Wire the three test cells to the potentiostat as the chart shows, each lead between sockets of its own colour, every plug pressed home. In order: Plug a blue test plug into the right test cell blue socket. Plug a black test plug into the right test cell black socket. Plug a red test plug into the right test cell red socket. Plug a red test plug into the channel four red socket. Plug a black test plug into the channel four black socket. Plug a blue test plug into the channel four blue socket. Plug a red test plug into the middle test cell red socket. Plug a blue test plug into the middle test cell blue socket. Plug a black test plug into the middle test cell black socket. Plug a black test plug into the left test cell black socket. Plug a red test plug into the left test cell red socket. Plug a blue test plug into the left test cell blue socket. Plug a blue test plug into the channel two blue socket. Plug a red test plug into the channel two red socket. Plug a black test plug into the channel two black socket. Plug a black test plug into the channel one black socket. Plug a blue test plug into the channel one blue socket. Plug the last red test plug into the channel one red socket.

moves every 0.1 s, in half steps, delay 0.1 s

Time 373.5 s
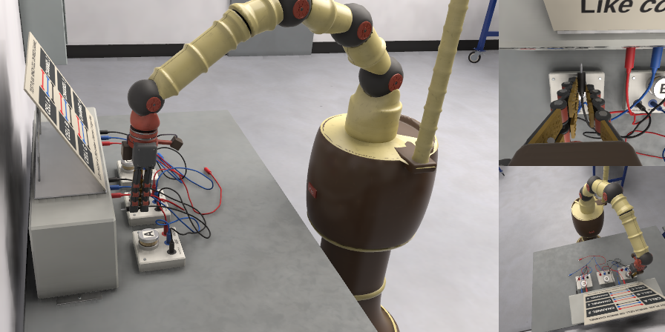C529 R446691545493600498468500595012e532575597

R501496502
hold
hold
hold
hold
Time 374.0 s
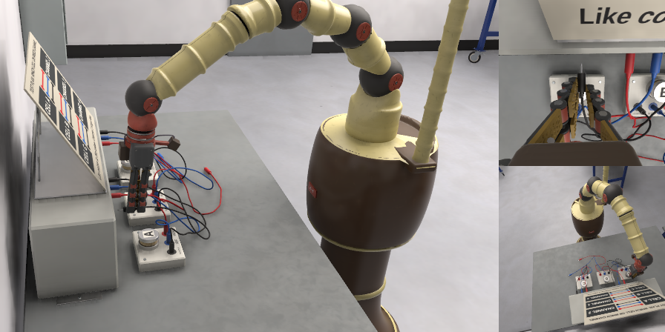C529 R445692545492600498468500595012e531576597

hold
hold
R499496504498502501500
R495496505
R493496504499500502500
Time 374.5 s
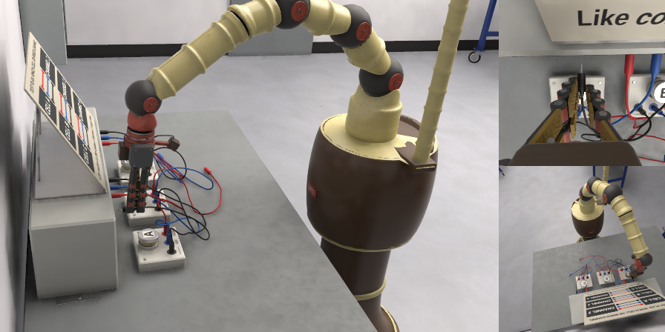C529 R444692545492600497469500595012e531576597

R491498502
R492496500499500502500
R490494499
R492494500
R494496500
